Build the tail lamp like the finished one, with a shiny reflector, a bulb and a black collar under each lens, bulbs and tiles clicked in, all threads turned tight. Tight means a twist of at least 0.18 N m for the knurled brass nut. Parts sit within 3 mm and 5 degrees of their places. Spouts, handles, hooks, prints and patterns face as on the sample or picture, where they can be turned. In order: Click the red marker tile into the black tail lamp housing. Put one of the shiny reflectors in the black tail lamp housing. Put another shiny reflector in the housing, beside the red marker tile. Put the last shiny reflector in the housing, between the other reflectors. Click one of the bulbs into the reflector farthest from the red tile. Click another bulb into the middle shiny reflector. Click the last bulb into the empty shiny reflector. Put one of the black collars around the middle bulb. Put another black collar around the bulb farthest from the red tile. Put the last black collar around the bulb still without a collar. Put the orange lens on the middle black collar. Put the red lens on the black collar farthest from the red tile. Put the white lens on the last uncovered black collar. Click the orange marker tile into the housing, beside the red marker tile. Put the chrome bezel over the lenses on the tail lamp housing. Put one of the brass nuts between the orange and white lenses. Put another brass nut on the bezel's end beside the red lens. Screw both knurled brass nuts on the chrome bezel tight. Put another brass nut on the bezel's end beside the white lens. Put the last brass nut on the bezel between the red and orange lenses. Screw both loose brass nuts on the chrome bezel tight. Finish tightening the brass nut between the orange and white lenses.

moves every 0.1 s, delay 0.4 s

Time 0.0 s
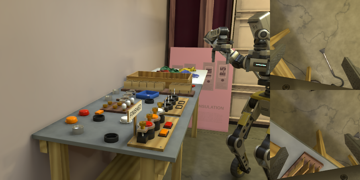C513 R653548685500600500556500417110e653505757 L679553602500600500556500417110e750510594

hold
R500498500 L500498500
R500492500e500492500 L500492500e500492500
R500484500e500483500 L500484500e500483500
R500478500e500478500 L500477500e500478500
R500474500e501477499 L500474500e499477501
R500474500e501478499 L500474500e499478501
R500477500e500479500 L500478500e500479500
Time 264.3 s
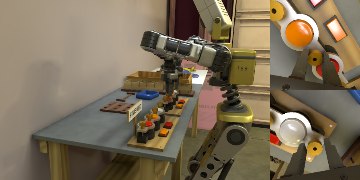C513 R565584634500600500459500591035e606513691 L550584589500600500538500407025e520507527

R500500500500506500494 L500500500500505500500
R500500500500523500500 L500500500500522500500
R500500500500538500500e499499499 L500500500500538500500
R500500500500546500500 L500500500500546500500
R500500500500548500500 L500500500500548500500
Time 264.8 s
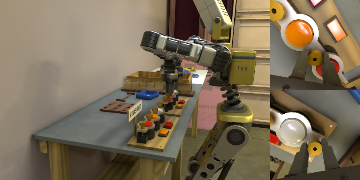C513 R565584634500600500462500592025e606513691 L550584589500600500535500406025e520507527

R500500500500548500500e499499499 L500500500500548500500
R500500500500548500500 L500500500500547500500
R500500500500547500500 L500500500501547500504
R500500500500546500500e499498499 L500500501501547500500
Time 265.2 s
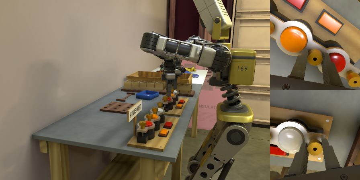C513 R565584634500600500510500599027e606513691 L550584589500600500486500401027e519509527

R500500500500547500500 L500500500500548500500
R500500500500542500500 L501500500500542500500
R500500500500525500500 L501500500500525500500
R500500500500509500504
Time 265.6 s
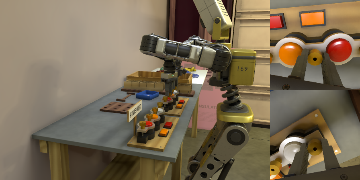C513 R565584634500600500570500571027e606512691 L550584589500600500428500431027e519511526

R500500500500502500504 L500500501501501500504
hold
hold
hold
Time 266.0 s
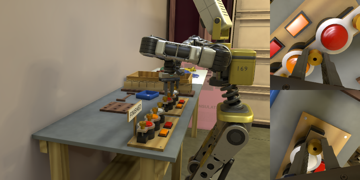C513 R565584634500600500595500531025e606513691 L550584589500600500404500471025e518512526

hold
R500500500500519500500 L500500501500520500500
R500500500500535500500e500498499 L500500501500536500500e499501500
R500500500500529500500 L501500500500529500500
R500500500500513500500 L501500500500513500500
hold
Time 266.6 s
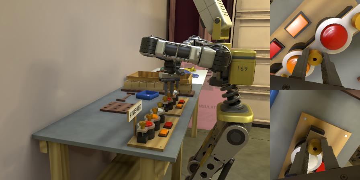C513 R565584634500600500597500522025e606513691 L550584589500600500402500480026e518513526

R500500501500502500504
R500500501500501500521 L501500500500501500521
hold
R500500500500501500500 L500500500
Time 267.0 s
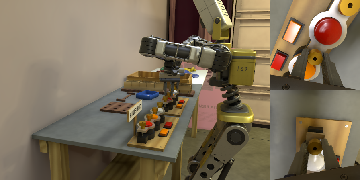C513 R565584634500600500600500498026e606512691 L550584589500600500400500505026e518513526

hold
R500499500 L499499500
R500493500 L499495500
R499485498 L499489499
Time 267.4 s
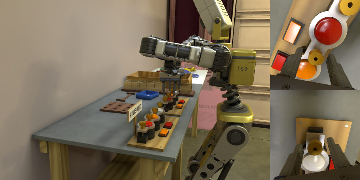C513 R565584634500600500600500497047e606512691 L550584589500600500400500506047e518513526

R497477491500498500500 L498481494
R494473480500495500496 L497473488500500499540
R489480466500489500500 L493468479500500499540
R485493456500484500500e451481474 L490466471500500500540e503481464
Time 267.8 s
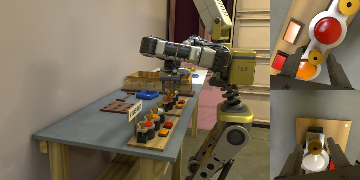C513 R565582634500600500600500496047e607511691 L550582589500600500400500506047e518512526

R486507457500484500500 L489466467500500500533e505482458
R489516466499488500500 L489467467e507486459
R494520480499493500500 L490471470
R497520492 L491476474
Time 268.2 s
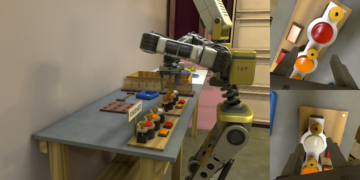C513 R562573624500600500600500508043e593504684 L548571582500600500400500506087e519505514

R499516498 L494483482
R500512500 L496489489
L498495495
R500502501
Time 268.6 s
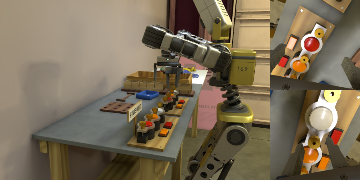C513 R558579612500600500597500523043e580505677 L543557569500600501400500506110e522501498

hold
hold
R500500500500477500500
R500500500500454500500
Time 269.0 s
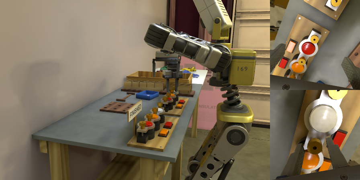C513 R558584611500600500597500523043e580507677 L542553565501600500400501506110e523500495

R500500500500444500500e500500500
R500500500500443500500
R500500500500443500500
R500500500500443500500
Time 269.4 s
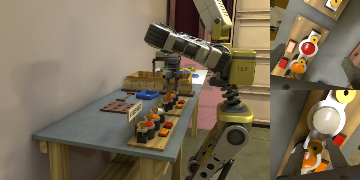C513 R558584612500600500585500553043e580508677 L542553565500600500400500506110e523500495

R500500500500443501500e501500501
R500500500500443500500
R500500500500443500500
R500500500500447500500
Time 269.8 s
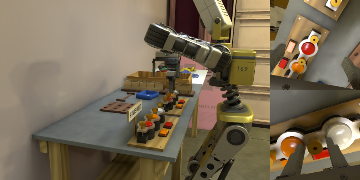C513 R558584611500600500508500600043e580509677 L542553565501600500400500506110e523500495

R500500500500466500500
R500500500500487500500
hold
R500500500500500500478
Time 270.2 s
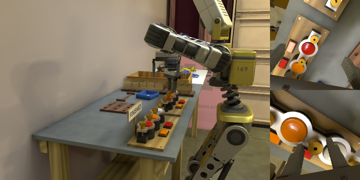C513 R558584612500600500441500581043e580510677 L542553565501600500400501506110e523500495

hold
hold
hold
R500500499500503500500
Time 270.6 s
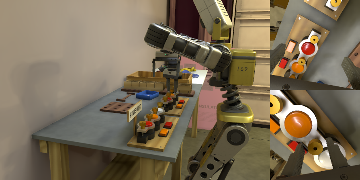C513 R558584612500600500432500573026e580510677 L542553565500600500400500506110e523500495

R500500499500519500500e500495500
R500500499499538500500
R501500500500547500500
R502500500500549500500
R501500500500548499500e500498500
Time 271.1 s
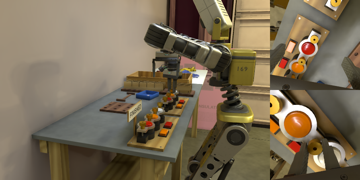C513 R558584612500600500434500576027e580509677 L542553565501600500400500506110e523500495

R501500499499549499500
R501500499500549500500
R501500499500549500500e500497499
R500500500500549500500
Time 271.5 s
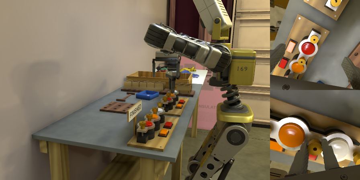C513 R557584612500600500495500600026e580509677 L542553565501600500400501506110e523500495

R500500500500545500500
R499500500500529500506
hold
hold
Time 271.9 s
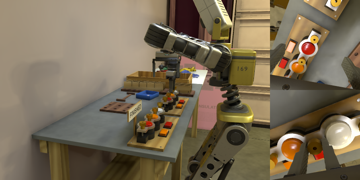C513 R558584611500600500560500580026e580508677 L542553565501600500400501506110e523500495

R500500500
hold
hold
R500500500500521500500
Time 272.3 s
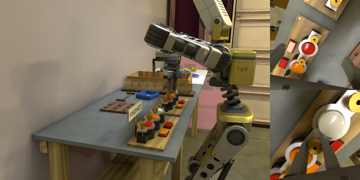C513 R558584611500600500583500556026e580508677 L542553565500600500400500506110e523500495

R500500500500537500500e500496499
R500500500500529500500
hold
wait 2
R500500500500500500510
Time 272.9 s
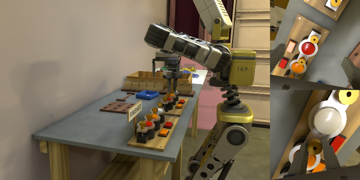C513 R558584611500600500596500527027e580507676 L542553565500600500400500506110e523500495

R500500500500500500509
hold
hold
R500500500500488500500
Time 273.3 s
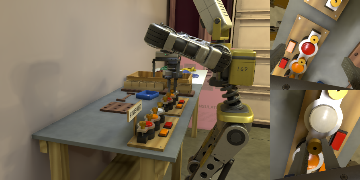C513 R558584611500600500597500523028e580507676 L542553565501600500400500506110e523500495

R500500500500465500500
R500500500500461500487
R500500500500479500500
R500500500500494500500
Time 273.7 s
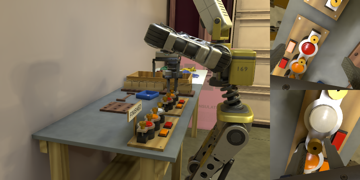C513 R558584611500600500596500529035e580507676 L542553565501600500400501506110e523500495

hold
R500500500500510500500
R500500500500529500500e500496499
R500500500500533500500
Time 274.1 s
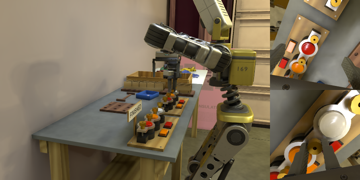C513 R558584611500600500580500560026e580508677 L542553565500600500400500506110e523500495

R500500500500519500500
hold
hold
R500500500500501500510
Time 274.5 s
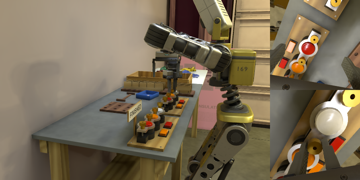C513 R558584611500600500594500534027e580507676 L542553565500600500400500506110e523500495

R500500500500501500509
hold
hold
R500500500500496500500
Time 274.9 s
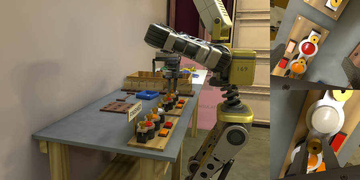C513 R558584611500600500596500530035e580507676 L542553565501600500400500506110e523500495

R500500500500477500500
R500500500500459500500
R500500500500468500500
hold
R500500500500498500500
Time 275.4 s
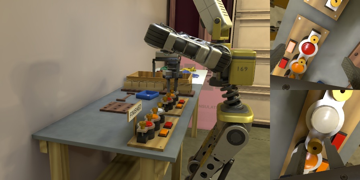C513 R558584611500600500594500535035e580507677 L542553565501600500400501506110e523500495

R500500500500500500486
hold
hold
hold
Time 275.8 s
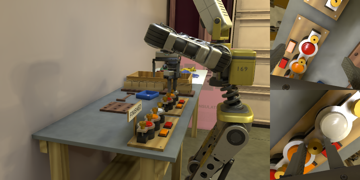C513 R558584611500600500575500566035e580508677 L542553565500600500400500506110e523500495

R499500500500503500500
R499500500500520500500e501495501
R500500500500535500500
R500500500500528500500
R500500500500512500500
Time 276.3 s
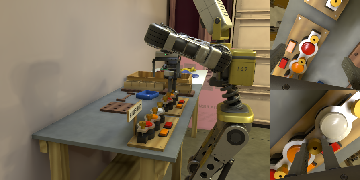C513 R558584611500600500575500566026e579508677 L542553565500600500400500506110e523500495

hold
hold
R500500500500500500510
R500500500500500500508
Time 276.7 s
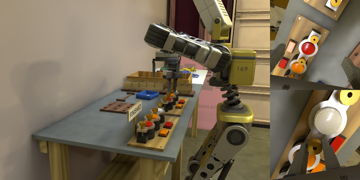C513 R558584611500600500593500537027e580507677 L542553565500600500400500506110e523500495

hold
hold
R500500500500496500500
R500500500500477500500
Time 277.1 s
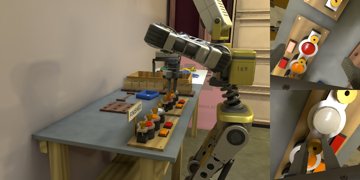C513 R558584611500600500593500536036e580507677 L542553565501600500400500506110e523500495

R500500500500456500500
R500500500500445500500e500502501
R500500500500443500500
R500500500500443501500e501500501
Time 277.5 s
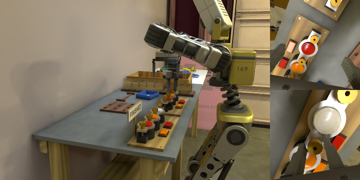C513 R558584611500600500591500542034e580507677 L542553565501600500400500506110e523500495

R500500500500443500500
R500499500500443500500
R500500500500443500500e501500502
R500500500500443500500
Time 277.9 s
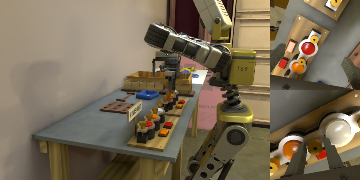C513 R558584611500600500534500594034e580508677 L542553565500600500400500506110e523500495

R500500500500447500500
R500500500500466500500
hold
R500500500500498500500
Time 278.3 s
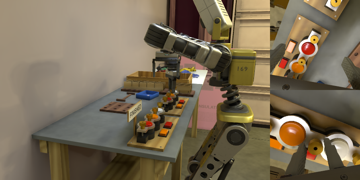C513 R558584612500600500453500589034e580509677 L542553565501600500400501506110e523500495

R500500500500500500487
hold
hold
hold
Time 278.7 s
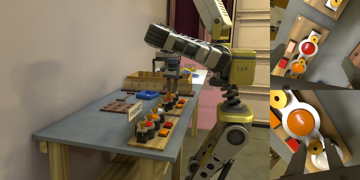C513 R558584611500600500422500563034e580510677 L542553565500600500400500506110e523500495

R500500499500503500500
R500500499500520500500
R500500500499538500500e501497499
R501500500500547500500
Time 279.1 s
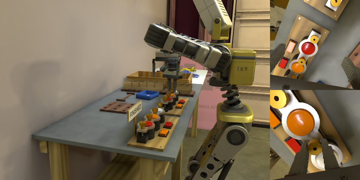C513 R558584612500600500422500563025e580510677 L542553565501600500400501506110e523500495

R501500500500549500500 L501500500
R501500500500549499500
R501500500500549500500
R501500499500549500500e500497500
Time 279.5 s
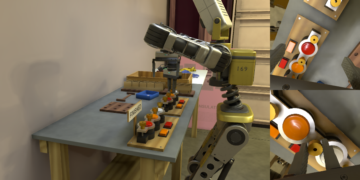C513 R557584612500600500456500590027e580509677 L542553565500600500400500506110e523500495

R500500499499549500500
R500500499500549500500
R500500500500546500500e500497499
R500500500499529500500
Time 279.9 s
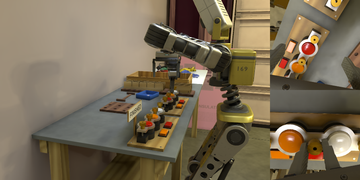C513 R558584612500600500532500595027e580509677 L542553565500600500400500506110e523500495

R499500500500511500500
R500500500500503500500
hold
hold
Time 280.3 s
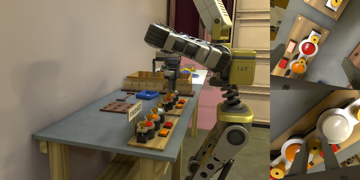C513 R558584611500600500574500568026e580508677 L542553565501600500400501506110e523500495

R500500500500501500521
hold
hold
hold
R500499500
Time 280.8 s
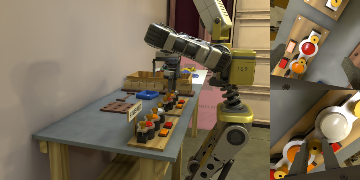C513 R558584611500600500575500566047e580508677 L542553565500600500400500506110e523500495

R500494500
R500488501
R499480507
R498472515500500500540
R496468525500500500540
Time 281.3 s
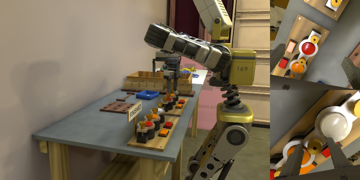C513 R558583611500600500575500566047e580507677 L542553565500600500400500506110e523500495

R496467533500500500540
R495467538500500500524
R495468538
R495471535
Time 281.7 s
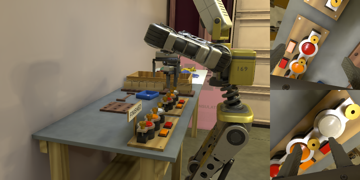C513 R557574616500600500575500566083e588503681 L542553565501600500400501506110e523500495

R496475530e522497506
R497483522
R498490514
R499495506
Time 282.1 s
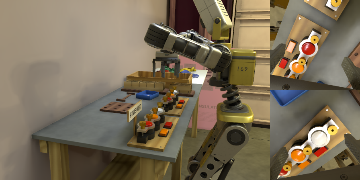C513 R555558633500600500575501566110e603503688 L542553565501600500400501506110e523500495

hold
hold
hold
hold
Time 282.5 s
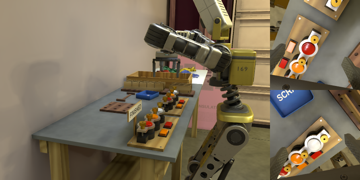C513 R554553640500600500575500566110e607503689 L542553565501600500400501506110e523500495

hold
hold
hold
hold
